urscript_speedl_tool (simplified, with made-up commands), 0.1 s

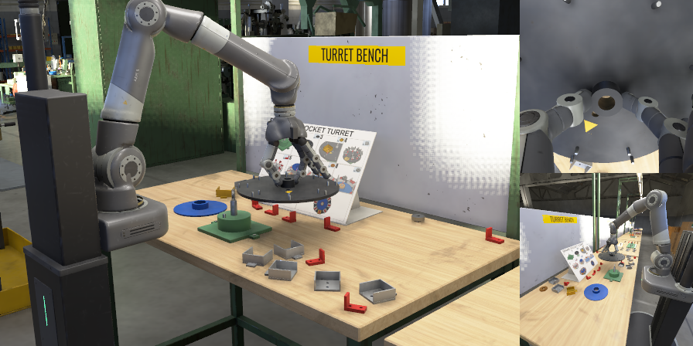R 65 415 1690, 2 100 1, 93 -2 38, 30, tips 0 -27 175, 30 108 170, 0 26 178, -30 108 170. Base. Camera 1450, -1 23 97, 100 3 0

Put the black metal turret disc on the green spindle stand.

speedl(in_tool([0.079, -0.096, -0.021, 0.03, -0.02, 0.70]), a=5)
rq_move(230)
set_thumb([0.000, 0.000, 0.000])
set_index([0.000, 0.000, 0.000])
set_middle([0.000, 0.000, 0.000])
set_ring([0.000, 0.000, 0.000])
set_base([0.000, 0.000, 0.00])
